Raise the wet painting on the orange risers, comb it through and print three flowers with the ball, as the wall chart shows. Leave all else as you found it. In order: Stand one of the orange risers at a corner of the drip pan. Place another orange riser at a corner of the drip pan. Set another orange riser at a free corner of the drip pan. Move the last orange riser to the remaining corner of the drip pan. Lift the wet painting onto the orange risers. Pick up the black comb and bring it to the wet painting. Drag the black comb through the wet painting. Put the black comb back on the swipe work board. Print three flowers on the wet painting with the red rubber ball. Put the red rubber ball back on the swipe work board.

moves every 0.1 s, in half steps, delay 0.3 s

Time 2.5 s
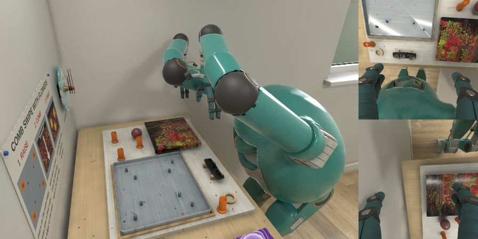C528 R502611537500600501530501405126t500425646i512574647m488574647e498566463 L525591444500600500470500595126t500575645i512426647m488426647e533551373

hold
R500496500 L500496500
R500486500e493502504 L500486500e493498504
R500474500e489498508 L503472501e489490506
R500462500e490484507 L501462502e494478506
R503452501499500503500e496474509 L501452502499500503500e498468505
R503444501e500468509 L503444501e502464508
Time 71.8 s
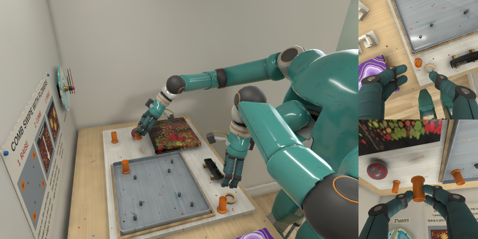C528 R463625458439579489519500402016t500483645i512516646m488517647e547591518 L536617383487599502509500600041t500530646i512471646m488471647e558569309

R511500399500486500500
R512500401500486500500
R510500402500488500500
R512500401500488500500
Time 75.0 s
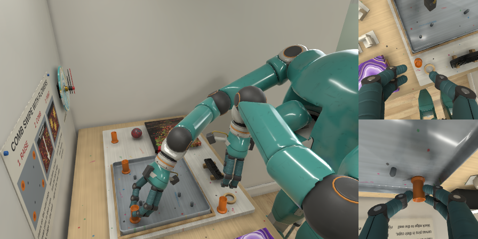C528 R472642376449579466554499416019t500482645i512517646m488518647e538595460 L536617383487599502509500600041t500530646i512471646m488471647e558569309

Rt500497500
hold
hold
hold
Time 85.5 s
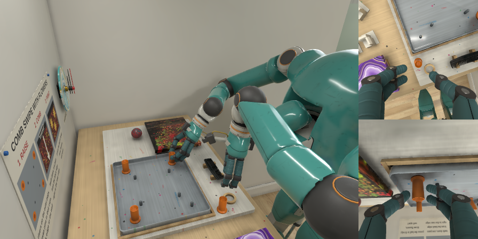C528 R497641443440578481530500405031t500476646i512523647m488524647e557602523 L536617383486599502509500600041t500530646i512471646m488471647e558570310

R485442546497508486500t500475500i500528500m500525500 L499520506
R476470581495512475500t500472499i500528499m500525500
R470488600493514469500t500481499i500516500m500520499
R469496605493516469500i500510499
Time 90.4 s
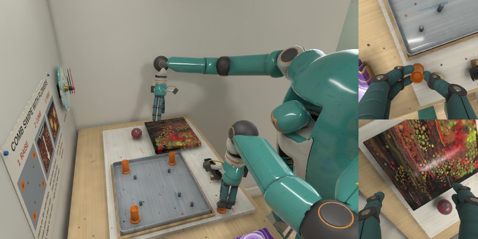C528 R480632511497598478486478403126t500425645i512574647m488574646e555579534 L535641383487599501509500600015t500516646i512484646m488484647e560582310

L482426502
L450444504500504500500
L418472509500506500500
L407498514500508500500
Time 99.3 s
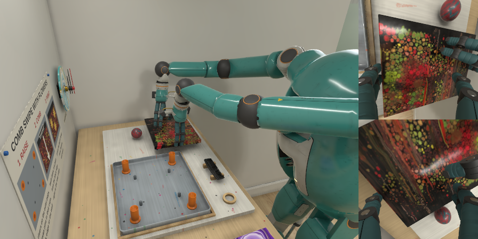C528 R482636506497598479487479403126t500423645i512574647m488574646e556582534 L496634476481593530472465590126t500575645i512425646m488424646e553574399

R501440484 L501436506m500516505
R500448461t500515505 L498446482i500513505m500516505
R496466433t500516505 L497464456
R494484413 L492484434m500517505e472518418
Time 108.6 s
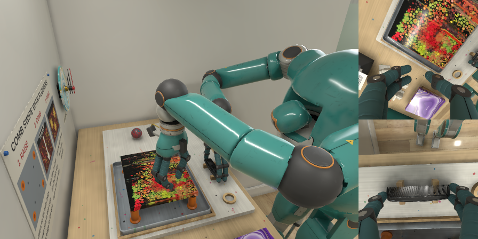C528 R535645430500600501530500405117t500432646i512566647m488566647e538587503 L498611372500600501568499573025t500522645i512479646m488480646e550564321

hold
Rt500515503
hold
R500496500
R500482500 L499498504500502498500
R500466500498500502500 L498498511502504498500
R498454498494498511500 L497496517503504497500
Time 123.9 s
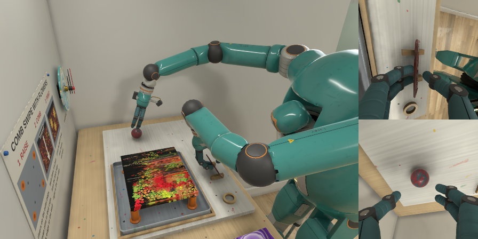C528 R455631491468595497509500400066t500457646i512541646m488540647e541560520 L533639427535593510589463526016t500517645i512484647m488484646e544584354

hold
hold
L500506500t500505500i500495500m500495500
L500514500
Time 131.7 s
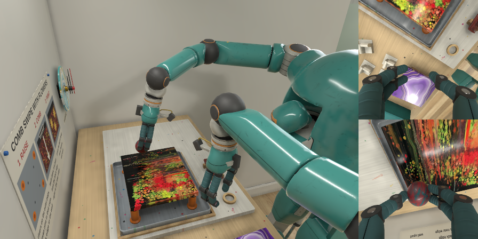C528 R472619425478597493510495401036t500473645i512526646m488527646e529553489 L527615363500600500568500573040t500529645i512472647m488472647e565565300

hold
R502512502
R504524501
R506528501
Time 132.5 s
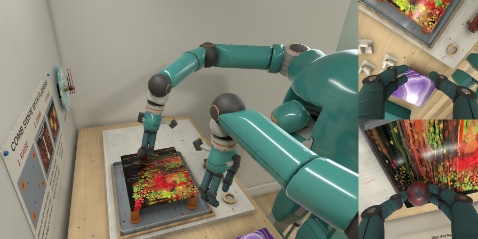C528 R474624423478597492510494401036t500473645i512526646m488527646e529557488 L527615364500600500568500573040t500529645i512472647m488472647e565565300

Rt500520494i500485496m500483495
Rt500522493i500483495m500481495
Rt500523492i500482494m500480494
R498504500
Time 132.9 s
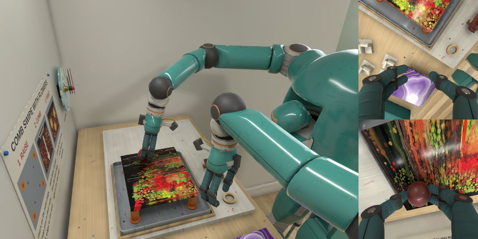C528 R474625423478597492510494401036t500473645i512525646m488526646e529557488 L527615364500600500568500573040t500529645i512472647m488472647e565565300

R498490502e500488498
R502474498
R508460478
R517460454498500500500
R524476430497498503500
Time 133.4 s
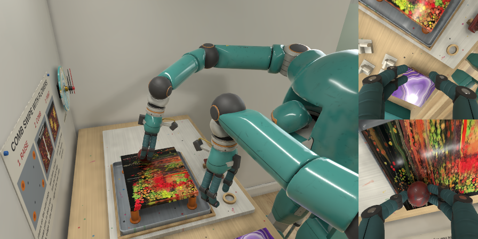C528 R474624423479597492510494401035t500473645i512525646m488526646e529555488 L527615364500600500568500573040t500529645i512472647m488472647e565565300

R529492414495498503500
R532502407495498503500e499500439
R530504408495500505500e501498436
R527510417495500505500e504506440
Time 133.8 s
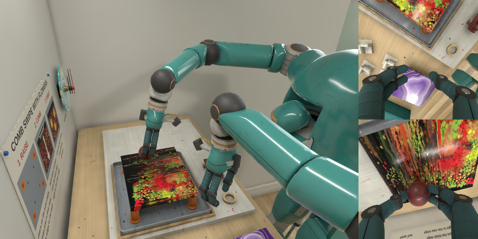C528 R477617414478597491511493401035t500473645i512525646m488526646e528553483 L527615364500600500568500573040t500529645i512472647m488472647e566565300

R523522434497498503500e504514452
R513526463
R504536489498500500500
R500528500
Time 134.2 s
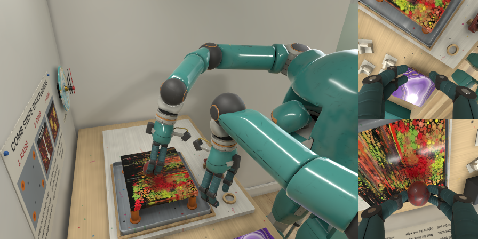C528 R484619392474596487512490401035t500473645i512525646m488526646e529554466 L527615363500600500568500573040t500529645i512472647m488472647e566565300

R500520502
hold
hold
R500508500
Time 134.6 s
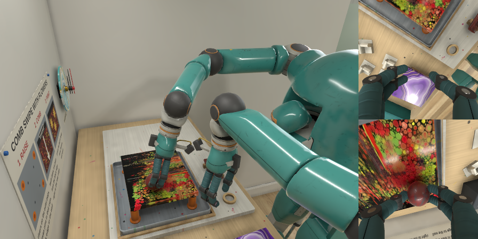C528 R485625389474596486512489401035t500473645i512525646m488526646e529557465 L527615364500600500568500573040t500529645i512472647m488472647e565565300

hold
R500504500
R500490500
R501474504
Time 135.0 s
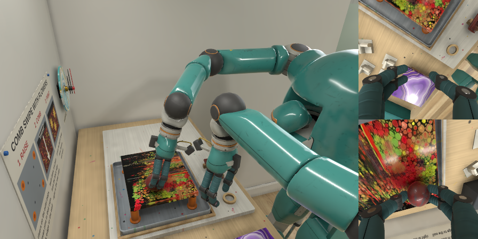C528 R485625389474595486512489401035t500473645i512525646m488526646e529558465 L527615364500600500568500573040t500529645i512472647m488472647e565565300

R509460523502500498500
R522460546505500493500
R534478566506502491500
R539496580508502488500e499482572
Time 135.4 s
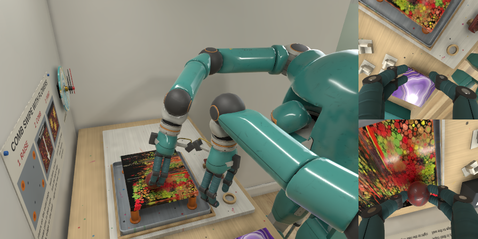C528 R486621391475596487512489401035t500473645i512525646m488526646e528555468 L527615363500600500568500573040t500529645i512472647m488472647e565565300

R537512578508502488500e502490567
R530520563506500491500
R518528537503500493500
R507536513
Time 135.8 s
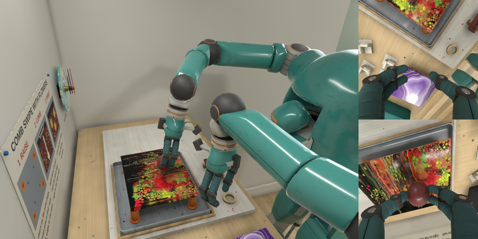C528 R494619407482598491510493401035t500473645i512525646m488526646e528551482 L527615364500600500568500573040t500529645i512472647m488472647e565565300

R500530500
R500520498
hold
R500510500
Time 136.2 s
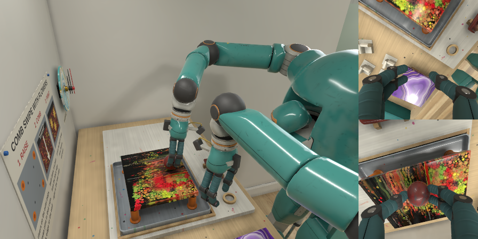C528 R497625412485599492510494401035t500473645i512525646m488526646e529554486 L527615364500600500568500573040t500529645i512472647m488472647e565565300

hold
hold
R500492500
R499474504
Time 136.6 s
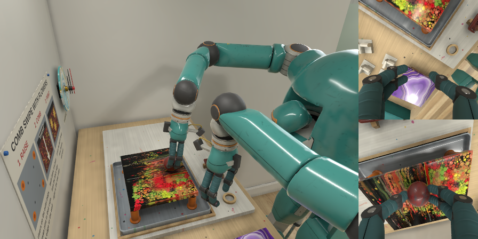C528 R497625412484598492510494401035t500473645i512525646m488526646e529555486 L527615364500600500568500573040t500529645i512472647m488472647e565565300

R488456519500500502500
R476454542501500504500
R465474569501500504500
R455494587503502503500e515490560
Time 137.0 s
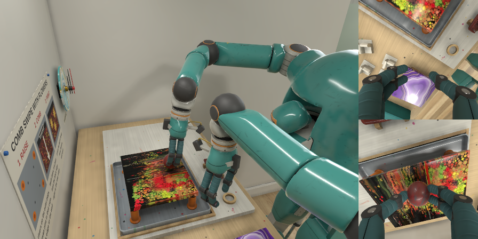C528 R495620414484598493510494401035t500473645i512525646m488526646e529552488 L527615363500600500568500573040t500529645i512472647m488472647e565565300

R450502592503502505500e517492560
R450502592501500506500e519496559
R452504592501500506500
R450502592502502508500
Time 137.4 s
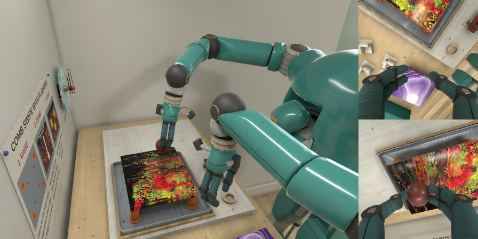C528 R486617431480598494509496401035t500473645i512525646m488526646e532549500 L527615364500600500568500573040t500529645i512472647m488472647e566565300

R450502592504502507500
R450502592503500505500
R450502592501500506500
R450504594501500506500e517502533
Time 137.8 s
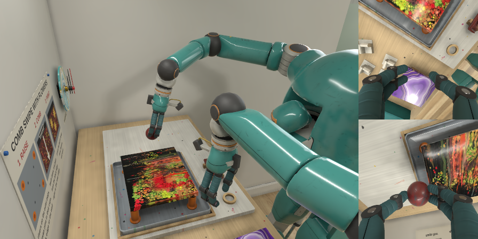C528 R476617452476597495509498400035t500473645i512525646m488526646e537550512 L527615364500600500568500573040t500529645i512472647m488472647e566565300

R452504594501502506500e516500525
R452504590501502506500e513506522
R455512585503500505500e507514515
R459532576503500505500e504522509
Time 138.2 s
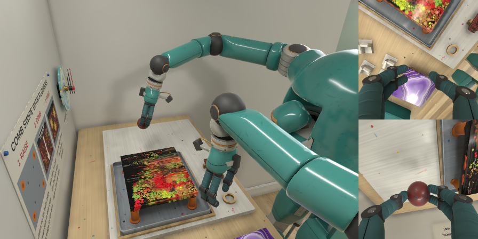C528 R465618473472596496509499400035t500473645i512525646m488526646e541551519 L527615364500600500568500573040t500529645i512472647m488472647e566565300

R470548551
R487570525
R496578509
R498572502
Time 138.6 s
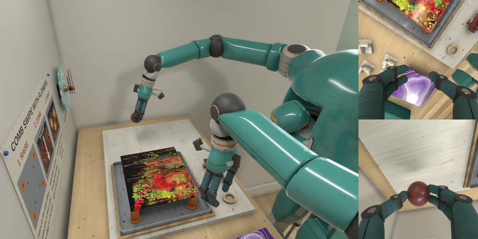C528 R456624489468595497509500400035t500473645i512525646m488526646e541555521 L527615364500600500568500573040t500529645i512472647m488472647e566565300

R500556498500500502500
R502538498
R500522500
R500516500t500517495i500487497m500485496
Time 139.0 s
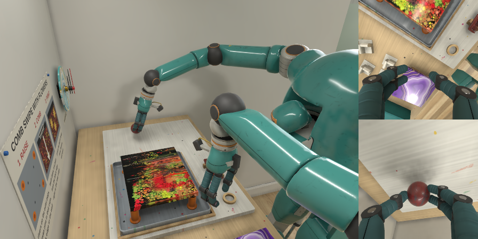C528 R456640490468595498509500400035t500473645i512525646m488526646e540564519 L527615364500600500568500573040t500529645i512472647m488472647e566565300

R500508500t500506499i500496499m500495499
Rt500499500i500501500m500501500
Rt500498500i500502500m500502500
Rt500498500i500503500m500503500
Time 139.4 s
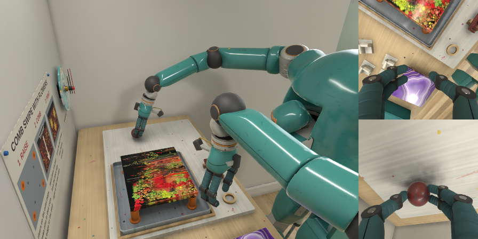C528 R456643490467594498508500400036t500472645i512525646m488526646e540566519 L527615364500600500568500573040t500529645i512472647m488472647e566565300

Rt500497500i500504500m500504500
Rt500489500i500512500m500512500
Rt500488500m500510500
Rt500493500m500507500
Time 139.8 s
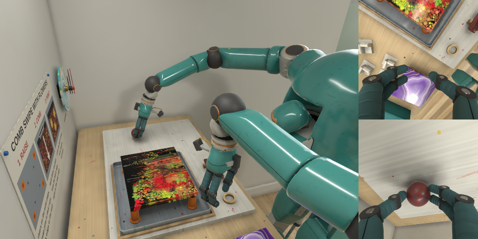C528 R456644490467595498508500400043t500469645i512529646m488530646e540566519 L527615364500600500568500573040t500529645i512472647m488472647e566565300

Rt500499500i500503500m500502500
Rt500501500
hold
hold
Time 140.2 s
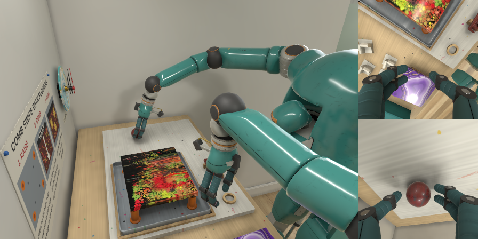C528 R456644490467595498508500400062t500460645i512539646m488539646e540566519 L527615364500600500568500573040t500529645i512472647m488472647e566565300

R500484500
R500464500
R500442500e502464508
R502430500
R500424500
R500428500
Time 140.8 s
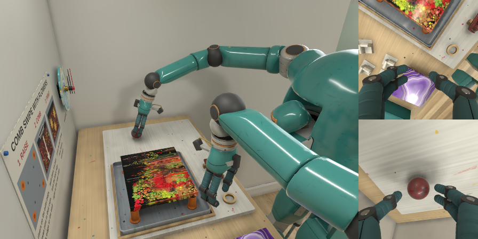C528 R456636490467594498509500400062t500460645i512539646m488539646e541562520 L527615364500600500568500573040t500529645i512472647m488472647e565565300

R500444500
R500462500
R500480500
hold
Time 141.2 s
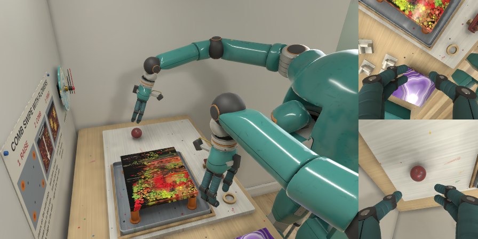C528 R456621490467595498509500400062t500460645i512539646m488539646e542554522 L527615364500600500568500573040t500529645i512472647m488472647e565565300

hold
hold
hold
hold
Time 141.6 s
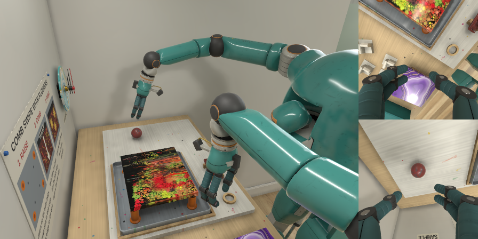C528 R456618490467595498509500400062t500460645i512539646m488539646e542553522 L527615364500600500568500573040t500529645i512472647m488472647e565565300

hold
hold
hold
hold
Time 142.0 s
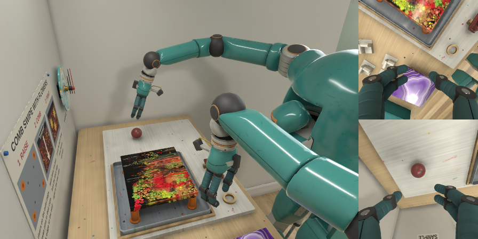C528 R456618490467595497509500400062t500460645i512539646m488539646e542553522 L527615364500600500568500573040t500529645i512472647m488472647e565565300

hold
hold
hold
hold
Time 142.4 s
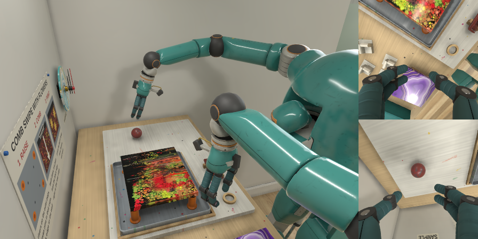C528 R456618490467595497509500400062t500460645i512539646m488539646e542553522 L527615364500600500568500573040t500529645i512472647m488472647e565565300

done
